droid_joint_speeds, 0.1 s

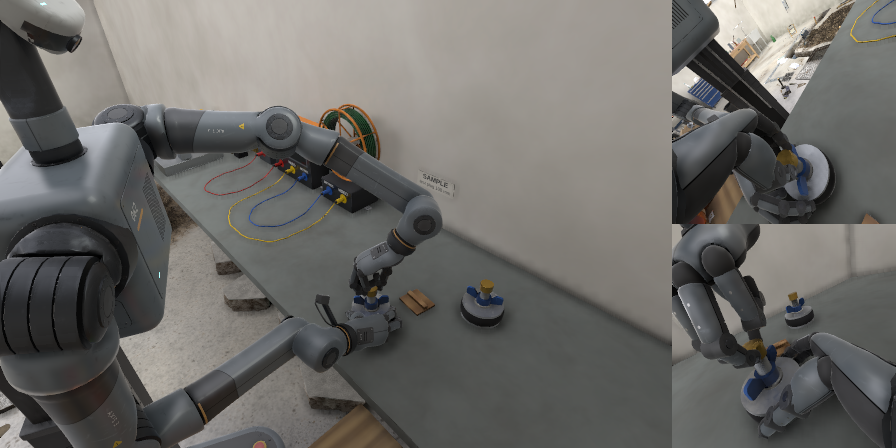R joints -13 2 -32 97 -7 -22 72, 514 12 879, 30 78 -55, 94 -35 1, 89, tips 17 -8 123, 28 96 125, 6 98 125, -14 43 56. L joints 90 14 -126 40 -34 93 17, 521 30 954, 0 1 -100, 98 -19 0, 20, tips 17 -29 123, 25 -65 125, 6 -65 124, -13 -42 57. Torso joints 770. Base. Camera 286 -588 1595, 21 80 -57, 96 -29 -6

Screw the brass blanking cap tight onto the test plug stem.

[0.00, 0.01, 0.00, 0.01, 0.01, 0.00, 0.00, 0.23, 0.000, 0.000, 0.000, 0.000, 0.000, 0.000, 0.000, 0.000, 0.000, 0.000, 0.000, 0.000, 0.34, -0.19, 0.01, 0.46, -1.02, -0.07, -1.36, 0.95, 0.000, 0.000, 0.000, 0.000, 0.000, 0.000, 0.000, 0.000, 0.000, 0.000, 0.000, 0.000, 0.000, 0.000, 0.000, 0.00]
